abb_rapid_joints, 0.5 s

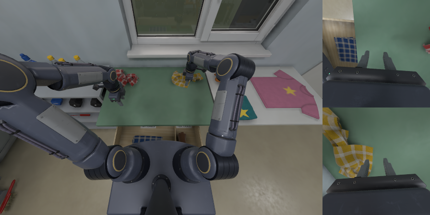R joints -2 56 0 63 -24 60 -68, 629 -197 853, 6 0 -100, -99 16 -6, 40. L joints 3 20 2 112 -27 51 -74, 412 249 911, 0 0 -100, 100 0 0, 40. Torso joints 485. Base. Head 0 60. Camera 40 0 1481, 50 0 -87, 0 -100 0
T_ROB_R: MoveAbsJ [-1.8,56.1,0.3,62.9,-23.7,60.3,-67.9], vmax, fine, tool0;
T_ROB_R: g_MoveTo 40.2;
T_ROB_L: MoveAbsJ [3.5,20.0,2.0,111.7,-27.1,50.6,-73.8], vmax, fine, tool0;
T_ROB_L: g_MoveTo 39.7;
Set_torso [484.6];
Set_base [0.0,0.0,0.0];
Set_head [0.0,60.2];

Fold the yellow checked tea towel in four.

T_ROB_R: MoveAbsJ [-0.4,60.3,0.4,54.8,-23.3,62.7,-69.7], vmax, fine, tool0;
Set_base [-0.2,0.0,0.0];
